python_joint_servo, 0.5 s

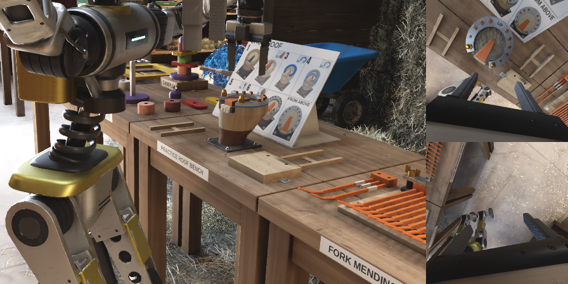R joints -5 126 27 94 -51 104 -161, 352 -381 383, 0 0 -100, 0 -100 0, 110. L joints 81 90 -56 130 -73 109 -65, 279 347 227, 0 0 -100, 95 -32 0, 80. Torso joints 425. Base. Camera 519 -1034 452, -22 93 -29, 97 24 4
right.servo_j([-0.093, 2.208, 0.466, 1.632, -0.893, 1.812, -2.811])
right.gripper.move(0.110)
left.servo_j([1.415, 1.562, -0.975, 2.277, -1.279, 1.905, -1.129])
left.gripper.move(0.080)
torso.move(0.425)
base.move(0.000, 0.000, 0.000)

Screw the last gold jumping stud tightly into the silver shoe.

right.servo_j([-0.094, 2.206, 0.464, 1.635, -0.895, 1.810, -2.810])
left.servo_j([1.525, 1.468, -1.004, 2.226, -1.237, 1.984, -0.477])
torso.move(0.427)
